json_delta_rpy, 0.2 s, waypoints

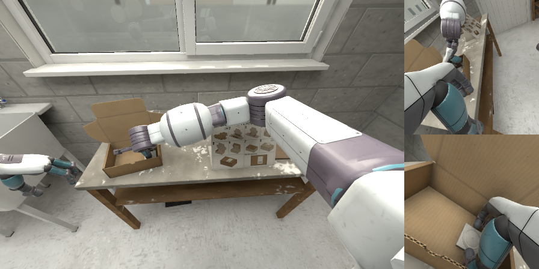R 751 24 781, -1 0 -100, 99 -11 -1, 32, tips 24 22 137, 25 92 135, 9 56 79. L 639 333 906, 0 0 -100, -15 99 0, 70, tips 21 -13 153, 30 -104 155, 6 -104 155. Base. Head -24 43. Camera 223 -33 1359, 67 -30 -68, -41 -91 0

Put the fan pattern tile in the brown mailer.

{"right": {"position": {"x": 0.0, "y": 0.0, "z": 4.0}, "rotation": {"roll": 0.0, "pitch": -0.1, "yaw": 0.0}, "thumb": {"thumb_x": 0.0, "thumb_y": -0.5, "thumb_z": 1.5}, "index": {"index_x": -0.1, "index_y": 1.0, "index_z": 0.5}, "middle": {"middle_x": 0.0, "middle_y": 0.2, "middle_z": 0.7}}, "left": {"position": {"x": 0.2, "y": 0.2, "z": -0.2}, "thumb": {"thumb_x": -0.3, "thumb_y": 0.0, "thumb_z": -0.2}, "index": {"index_x": 0.0, "index_y": -0.2, "index_z": 0.0}, "middle": {"middle_x": 0.0, "middle_y": 0.1, "middle_z": 0.1}}, "base": {"forward": 0.0, "left": 0.1, "turn_left": 0.0}}
